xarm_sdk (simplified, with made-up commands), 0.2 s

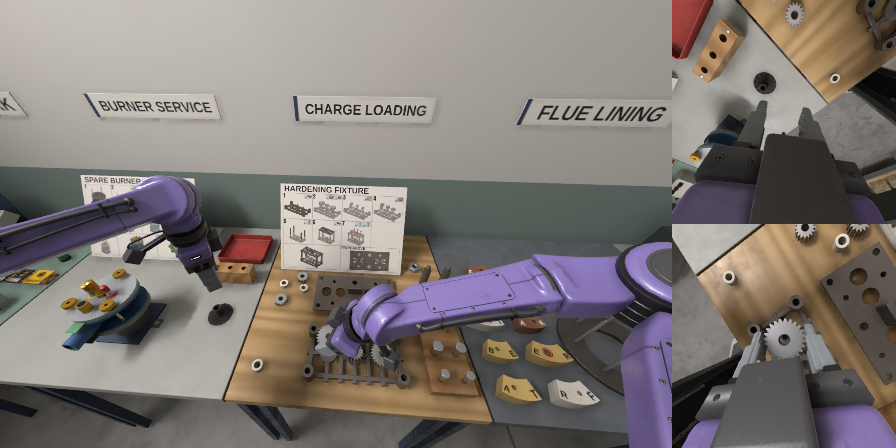R 372 36 956, 19 46 -87, 92 -39 0, 56. L 440 311 1066, 0 0 -100, -82 -57 0, 47. Base. Camera 136 6 1484, 77 5 -63, 7 -100 0
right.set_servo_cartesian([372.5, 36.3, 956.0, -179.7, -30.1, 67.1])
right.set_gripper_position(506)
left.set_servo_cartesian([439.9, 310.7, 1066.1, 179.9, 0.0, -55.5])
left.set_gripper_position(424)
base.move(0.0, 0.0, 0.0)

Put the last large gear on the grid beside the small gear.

right.set_servo_cartesian([372.6, 37.3, 953.3, -179.7, -30.1, 67.1])
right.set_gripper_position(416)
left.set_servo_cartesian([439.7, 310.5, 1066.2, 179.9, 0.0, -55.5])
